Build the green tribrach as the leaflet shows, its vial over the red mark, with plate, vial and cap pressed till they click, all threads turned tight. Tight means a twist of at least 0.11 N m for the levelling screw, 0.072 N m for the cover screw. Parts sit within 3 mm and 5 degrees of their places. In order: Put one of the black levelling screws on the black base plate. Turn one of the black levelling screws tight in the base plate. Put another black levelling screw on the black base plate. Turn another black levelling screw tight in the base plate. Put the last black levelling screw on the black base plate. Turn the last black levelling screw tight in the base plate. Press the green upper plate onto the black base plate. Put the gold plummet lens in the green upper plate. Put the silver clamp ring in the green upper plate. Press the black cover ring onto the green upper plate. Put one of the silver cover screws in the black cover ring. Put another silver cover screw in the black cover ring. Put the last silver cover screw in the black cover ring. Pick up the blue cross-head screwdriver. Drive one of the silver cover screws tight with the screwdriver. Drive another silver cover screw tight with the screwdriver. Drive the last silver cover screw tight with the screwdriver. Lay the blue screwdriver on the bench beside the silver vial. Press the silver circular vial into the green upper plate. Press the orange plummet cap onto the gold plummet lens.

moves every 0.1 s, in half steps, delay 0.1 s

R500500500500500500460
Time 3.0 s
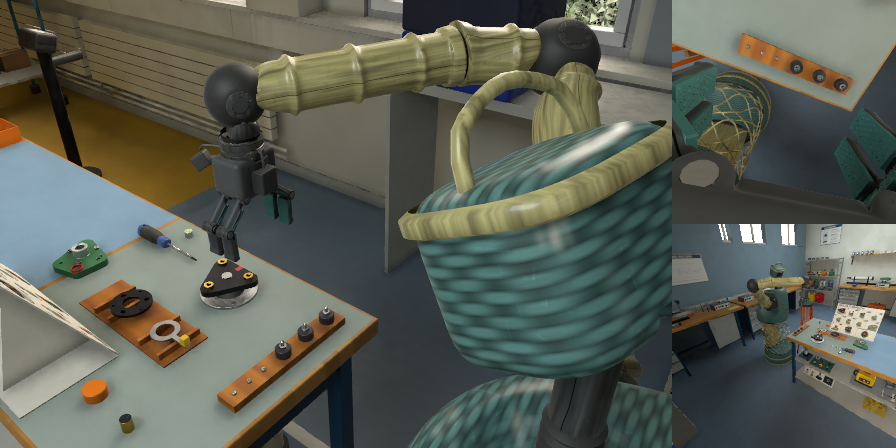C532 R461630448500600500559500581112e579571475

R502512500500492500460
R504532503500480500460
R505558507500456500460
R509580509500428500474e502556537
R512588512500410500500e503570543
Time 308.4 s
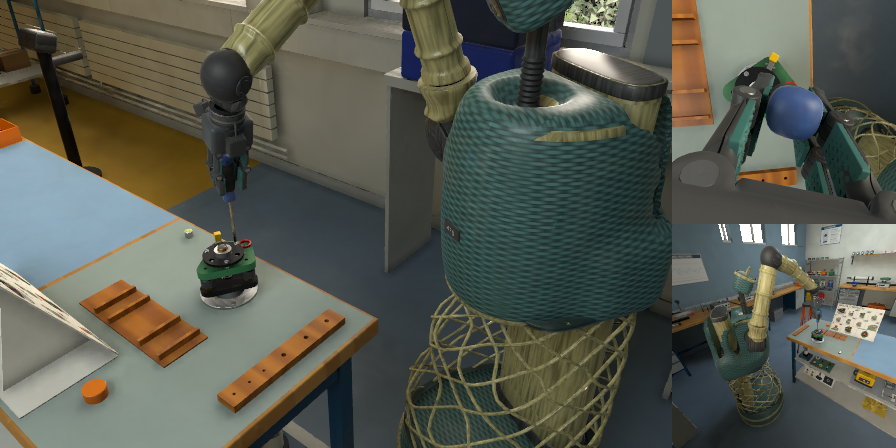C532 R441636511483595525583500556030e528523573

R503498507500412498500e470504611
R502500512498396498500e460514633
R506500513498394500500e450526644
R505500509500396500500e438542644
R501500508500398500500e427560640
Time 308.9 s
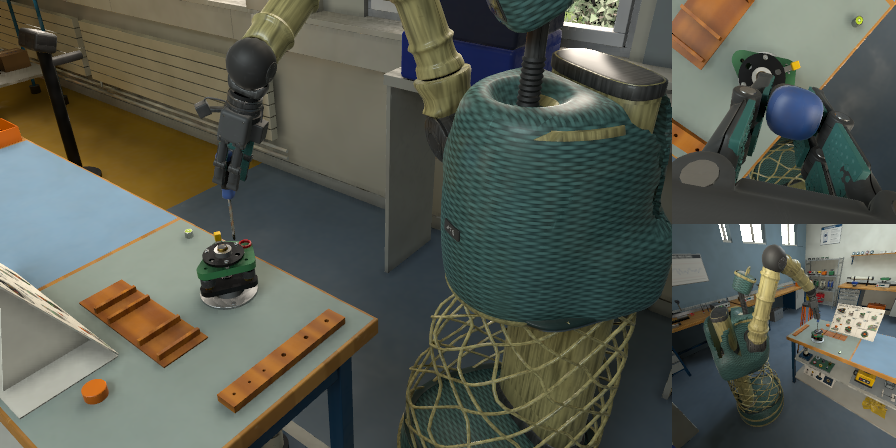C532 R443635513471596506518500598030e520526601

R496502510500400500500e419576637
R496500510500404500500e417588622
R493500507500406498500e418596606
R491502505500406498500e421598587
R493502503500406500500e424596569
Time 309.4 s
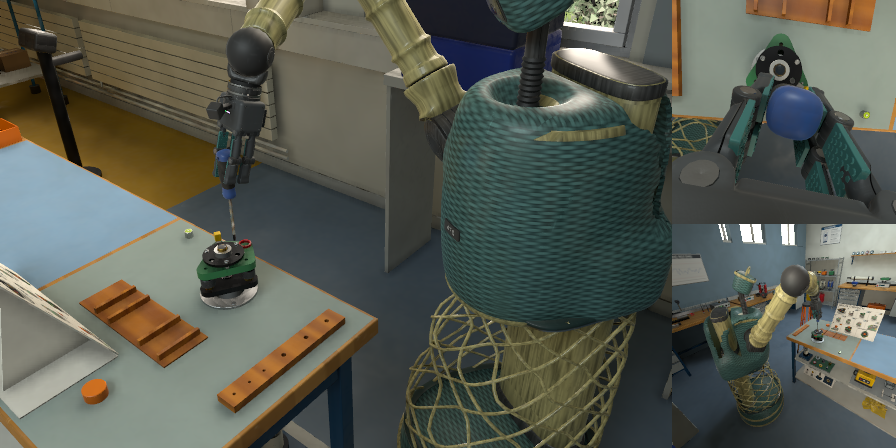C532 R442635516480596478424499565030e494553640

R493500503500406500500
R494500501500406500500
R492502499500406500500e437574512
R488502498500406498500e438566496
R488502496500406498500e443552479
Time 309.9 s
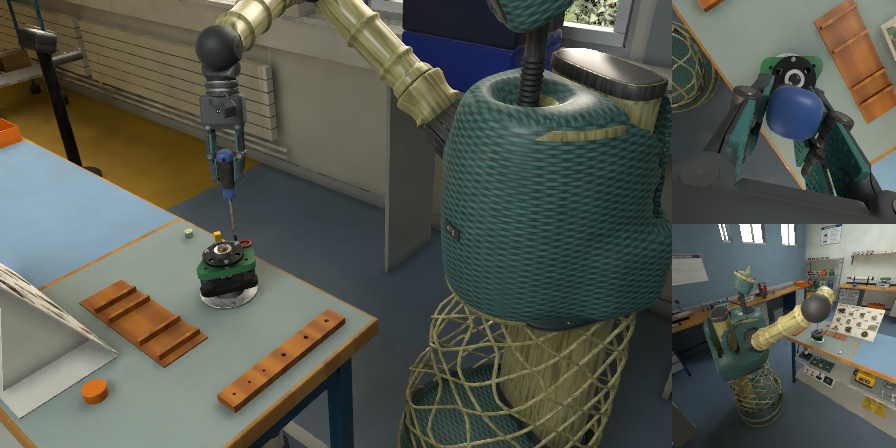C532 R440635517502596471401499490030e480571647

R493500493500404500500e449542467
R495500491500402500500e450534456
R496500489502398500500e450528445
R496500487502396500500e453524438
R498500488500394500500e458520434
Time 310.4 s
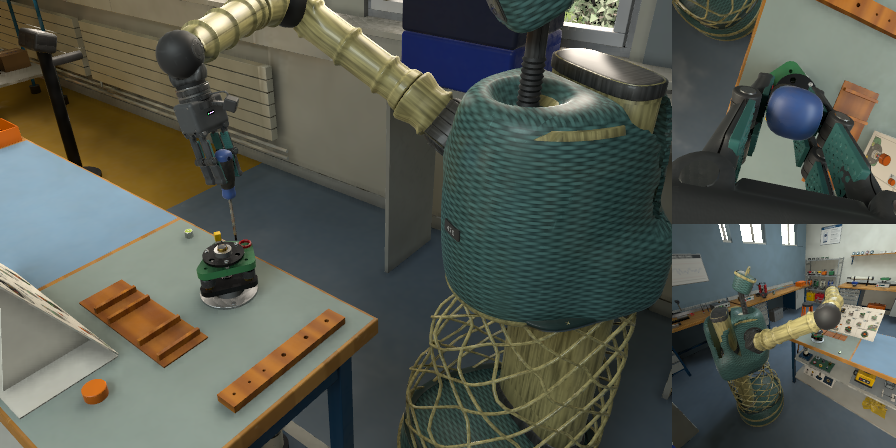C532 R437635515525596485450500414030e465582637

R500500488500390500500e462516433
R502500486502394500500e468512436
R504502488502414500500e478510450
R503500492502440500500e487506468
R502498498500470500500
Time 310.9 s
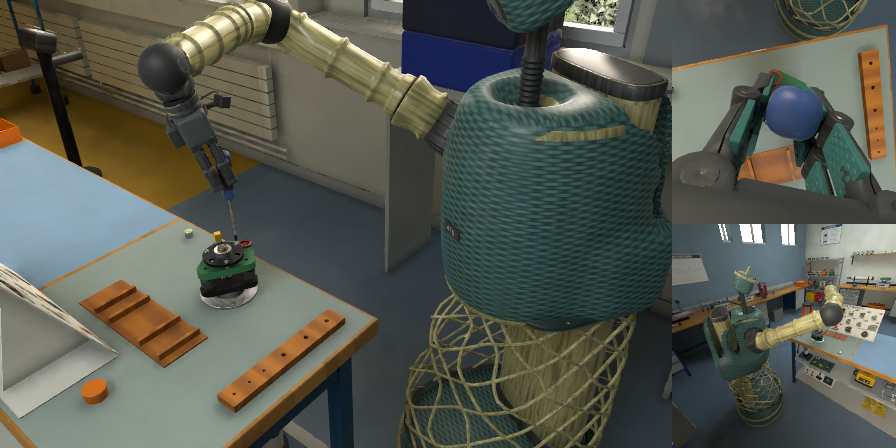C532 R437636512526595514547500412030e455587620

R502500498500490500500
hold
hold
R502504498500500502500
R502512498
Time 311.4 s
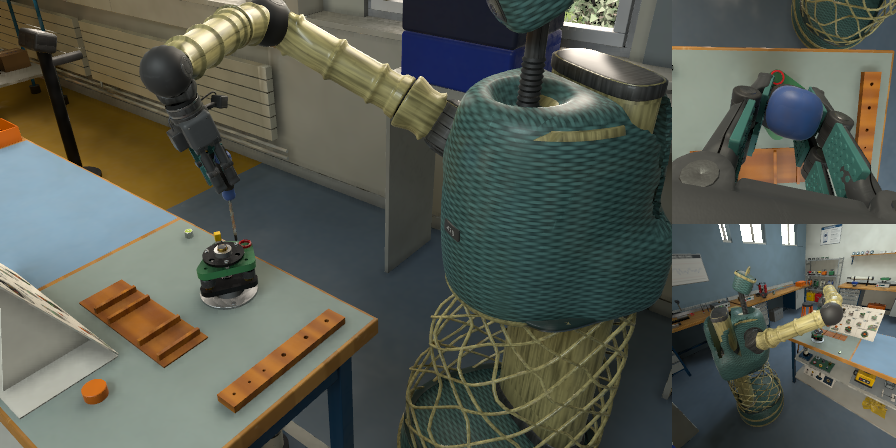C532 R438636512525595516555500416030e455587619

R500514500
R500512502498506500500
R499506504498526500500
R499506504500550500500
R499506506500580500500e517494543
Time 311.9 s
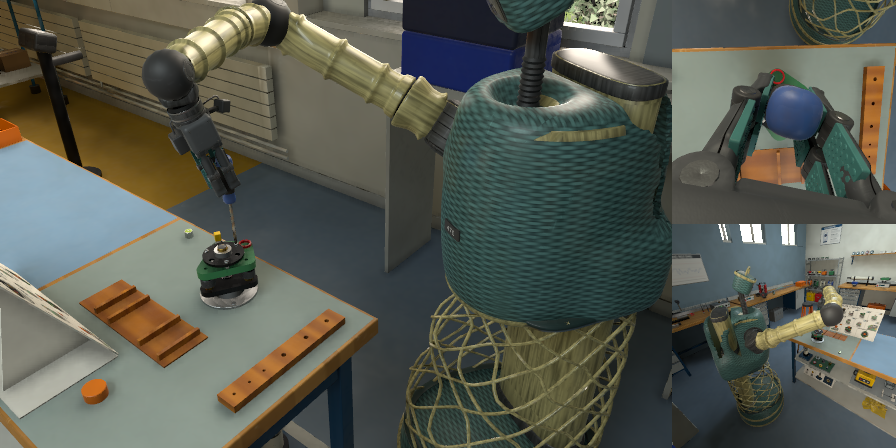C532 R437638512526596512543500410030e456587622

R501506508500602500500
R502506512498610500500e534488566
R503506509500610500500e540486567
R507506509500608500500e543478558
R507506505502606500500e546472552
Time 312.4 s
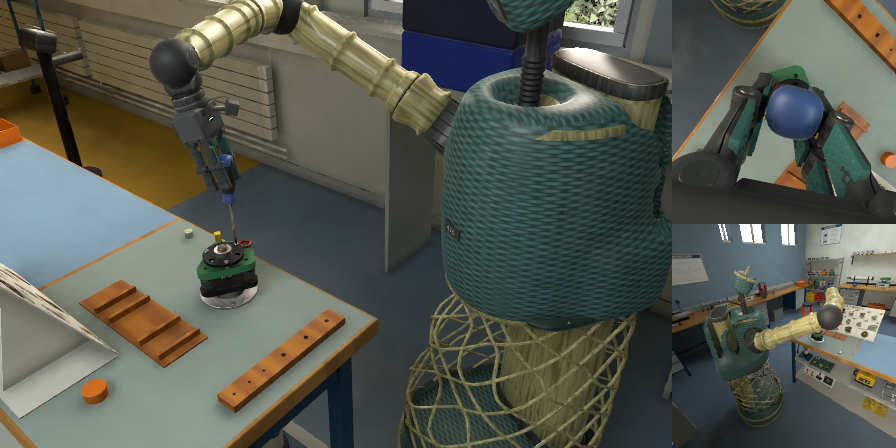C532 R438638515524596485450499413030e466583639

R510506504502602500500
R508506503500598498500
R508506503500596498500
R510506502500594498500e550446504
R511506498502592498500e550438490
